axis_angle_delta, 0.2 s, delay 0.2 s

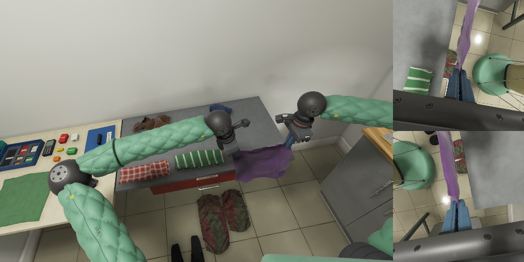R 535 -310 954, -2 14 -99, 99 -12 -3, 2. L 563 -94 953, -8 -36 -93, -99 14 3, 2. Base. Camera 145 148 1645, 64 -13 -75, -28 -96 -7

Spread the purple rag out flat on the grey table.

right position: 2.8 -0.4 -0.7; rotation: 0.12 0.99 0.07 2.4; gripper: 0.0
left position: 2.8 -0.4 -0.6; rotation: 0.15 0.90 -0.42 2.3; gripper: 0.0
base: 0.0 0.0 0.0
